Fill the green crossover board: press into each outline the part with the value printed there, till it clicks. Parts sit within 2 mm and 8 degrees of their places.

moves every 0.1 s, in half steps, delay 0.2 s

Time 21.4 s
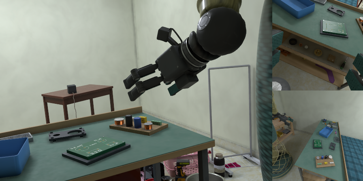C510 R505535430443552563577508563112e565424479

hold
B500500505
B500500518
B500500536
R497500498 B500500551
B500500561
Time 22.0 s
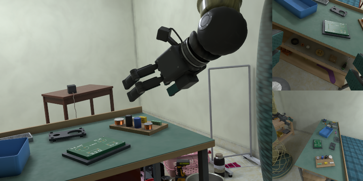C510 R503535425439552560573508567112e560424477

R500500497 B500500566
B500500564
B500500556
B500500544
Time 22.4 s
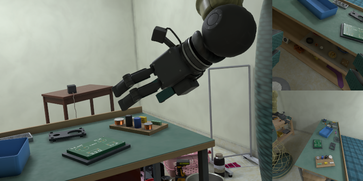C510 R497535405429552548560508580112e544424467

B500500528
hold
R502500504
hold
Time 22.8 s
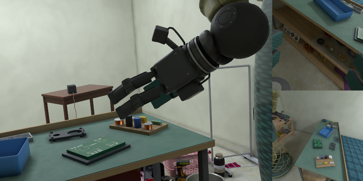C510 R496535395425552541552508585112e536424461

hold
R498500499
hold
hold
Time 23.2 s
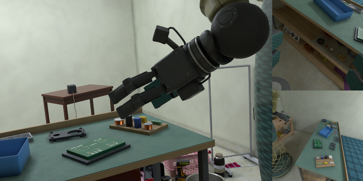C510 R496535396425552541552508585112e537424462

R493506530500502500500
R485514559500504497500
R479520584500504497500
R478522596500504497500
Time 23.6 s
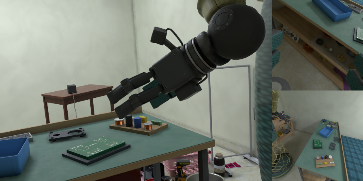C510 R495537402426553542553507584112e537425467

R478524599500506497500
R477524598501506496500
R475524599501508496500
R475524599498508496500
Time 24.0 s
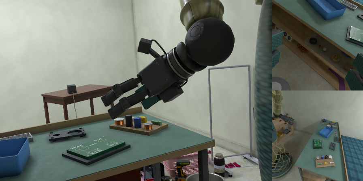C510 R490542423429555545557506582112e541428485

R477522598500508497500
R477522598501508496500
R477524598501508496500
R475524599498508496500
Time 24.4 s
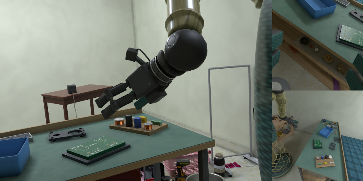C510 R484547444434557548561505579112e547432501

R477522600498508496500e537518563
R478522599499508494500e537518558
R478522596501508496500e535522554
R475524596500508497500e535524554
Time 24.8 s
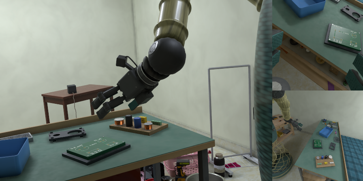C510 R479552466438560551566503575112e555437516

R475522599500508497500
R477522598500506497500
R478522596498506496500
R477524598498506496500
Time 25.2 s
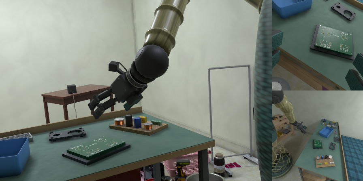C510 R474558487443562554570502571112e562442527

R477522598500506497500
R476522595500506497500
R479520584500506497500
R483516570
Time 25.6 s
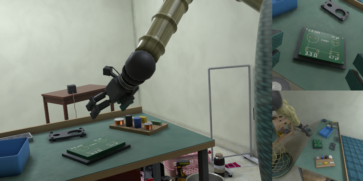C510 R469563508447564556573501568112e569448536

R488508539500502500500
hold
R500498497
hold
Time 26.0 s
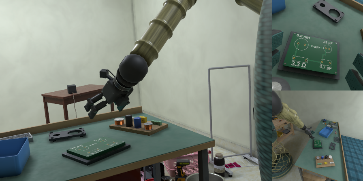C510 R466565518449565557574500567112e571451539

hold
hold
R515500524
R533500550501498498500e550498523
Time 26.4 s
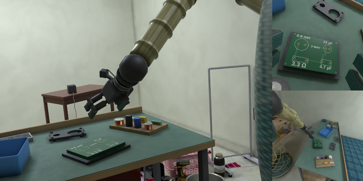C510 R466565518449564557574500567112e571451539

R546502572500496500500e573504535
R553502583500496500500e587508541
R555504584500496500500e594512541
R552502584500494500500e598514536
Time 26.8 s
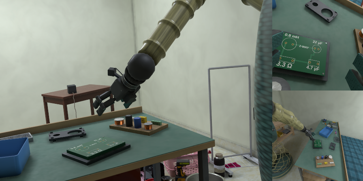C510 R475566532448564556573500568112e586452546

R552502584500494500500
R553502585500496500500
R553502585500496500500
R553502585501496498500
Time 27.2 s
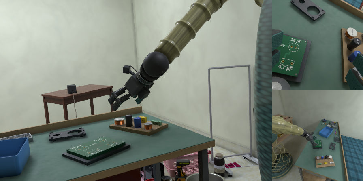C510 R486566550445564553570500571112e607455554

R553502583501496498500
R553502583500496500500e586518509
R553502585500496500500e584518505
R552502584500496500500e578518503
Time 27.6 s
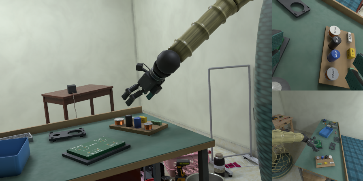C510 R497567568444565552567500574112e627460557

R546502572500496500500e564516501
R537500558e548510499
R520500533e524506498
Re506502499
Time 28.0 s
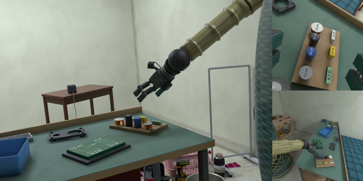C510 R507567584442565550565500576112e641463557

R498498499
hold
hold
hold
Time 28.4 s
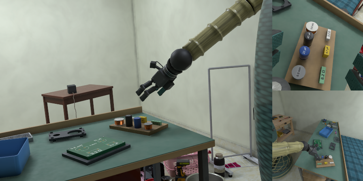C510 R508567586442565550565500576112e642464557

hold
R497498498
hold
R500498497
hold
